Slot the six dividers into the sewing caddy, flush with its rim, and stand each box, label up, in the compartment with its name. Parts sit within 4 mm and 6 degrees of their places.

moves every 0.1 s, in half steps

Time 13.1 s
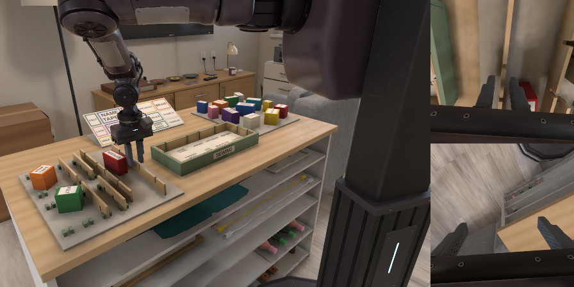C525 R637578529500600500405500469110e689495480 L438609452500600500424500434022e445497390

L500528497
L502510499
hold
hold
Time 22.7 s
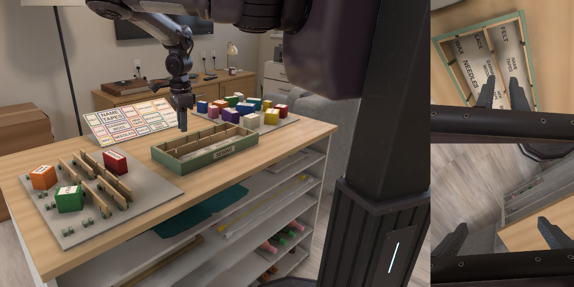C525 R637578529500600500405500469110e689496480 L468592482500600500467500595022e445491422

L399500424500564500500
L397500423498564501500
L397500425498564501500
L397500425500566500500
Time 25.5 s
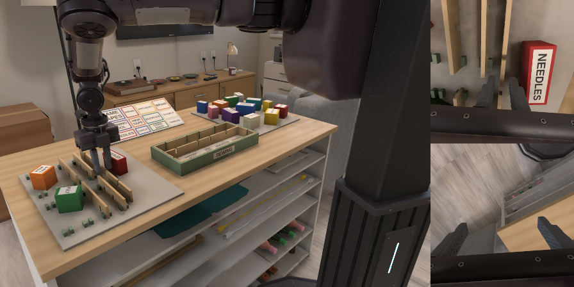C525 R637578529500600500405500469110e689496480 L416609443500600500573500568022e445498388

L502522499
L502508499500500500500
L502500499
hold
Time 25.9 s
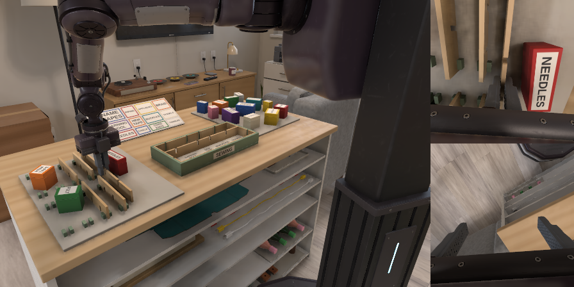C525 R637578529500600500405500469110e689496480 L415611443500600500573500568006e445498390

hold
hold
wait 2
L502486499
L502470499
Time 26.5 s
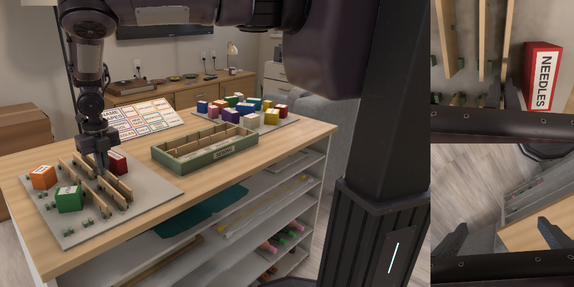C525 R637578529500600500405500469110e689496480 L415610443500600500573500568005e445498389

L502444499
L503422500
L510418502500496500500
L518430505500492500500
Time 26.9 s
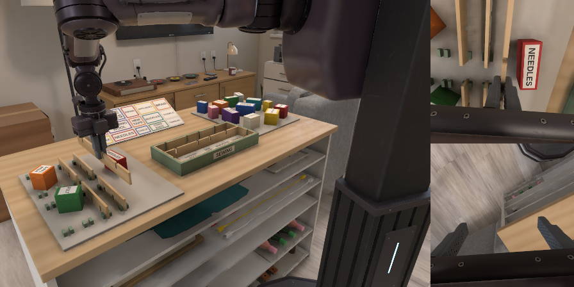C525 R637578529500600500405500469110e689496480 L416596443500600501573500569005e447498382

L536458516500482500500
L555484529499472498500
L577496539499460498500
L595498550500450500500
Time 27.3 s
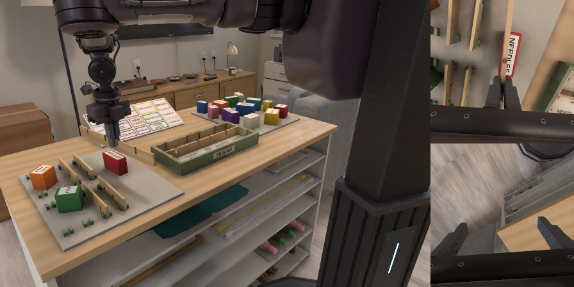C525 R637578529500600500405500469110e689496480 L427590450500600500557500582005e447498383

L607498555500444500500
L611498557500442500500
L613498555500440500500
L611498557502440499500
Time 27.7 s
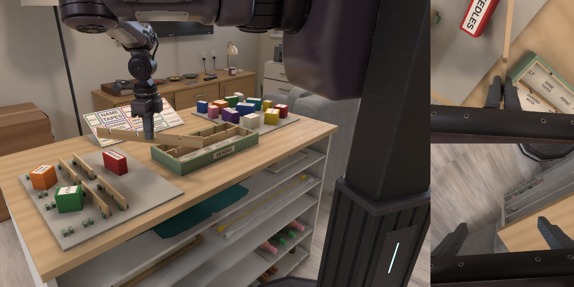C525 R637578529500600500405500469110e689496480 L451590462499600500516500599005e444496394

L611498557502440499500
L611498557502440499500
Re498502504 L610498558500440500500e507494608
L608498557499440498500e514496613
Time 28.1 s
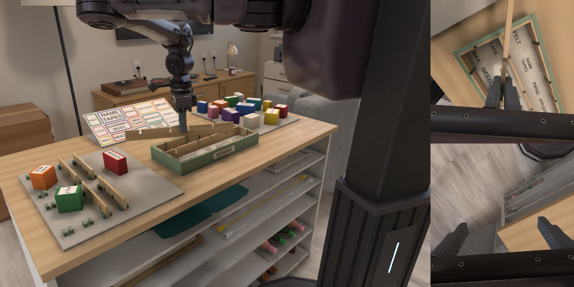C525 R637578529500600500405500469110e689496480 L476590476500600500472500596005e444495414

L602498552502444499500e523502605
L592504544502450499500e528506595
L571522536502460499500
L551540525500470500500
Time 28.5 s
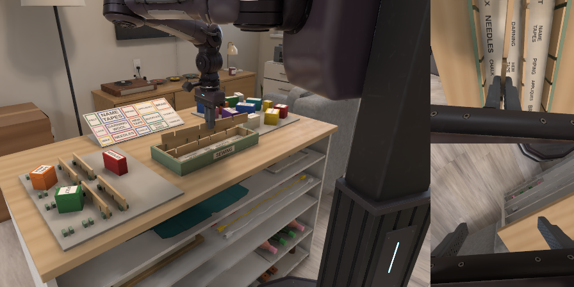C525 R637578529500600499405500469110e689496480 L496592486500600500439500579005e450497435

L528540513500482500500
L510530505
L502516499502498499500
hold
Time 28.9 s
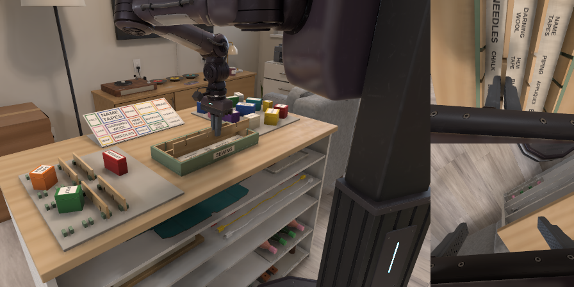C525 R637578529500600499405500469110e689496480 L500599489500600500432500574005e452500440

hold
L499498498
hold
hold
L497498497
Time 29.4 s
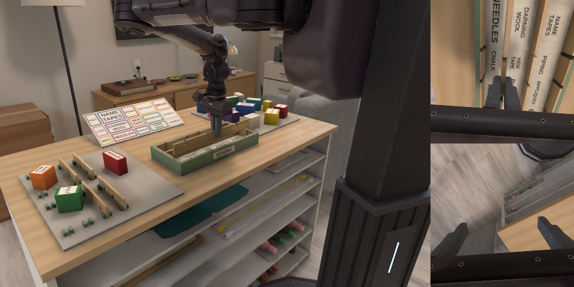C525 R637578529500600499405500469110e689496480 L500599489500600500432500574005e452500440

hold
L497500497
hold
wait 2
L499502498
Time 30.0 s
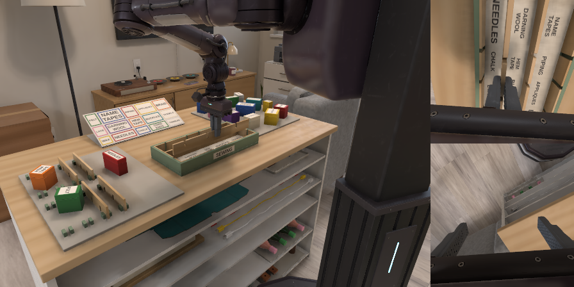C525 R637578529500600499405500469110e689496480 L499599488500600500432500574005e452501440

L499506498
hold
hold
hold
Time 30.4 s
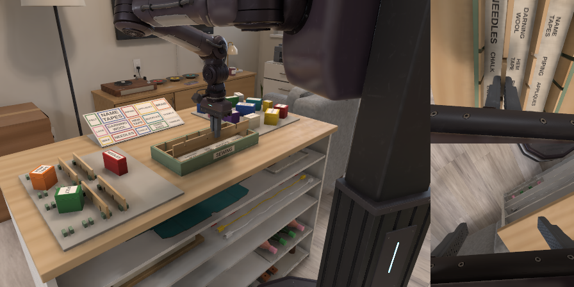C525 R637578529500600499405500469110e689496480 L499600489500600500432500574005e452501440

L499502496
L499506496498500501500
L500508497
L499508498
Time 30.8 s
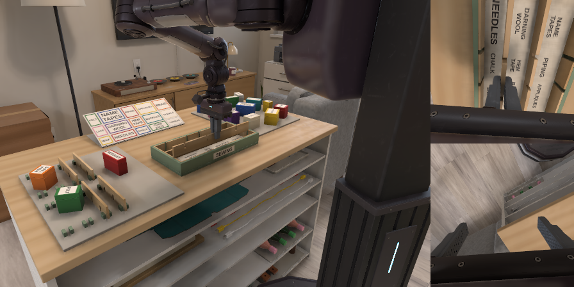C525 R637578529500600500405500469110e689496480 L499602488500600500432500574005e453502441

L499510498
L500510497
L500510497502500499500
L499510498
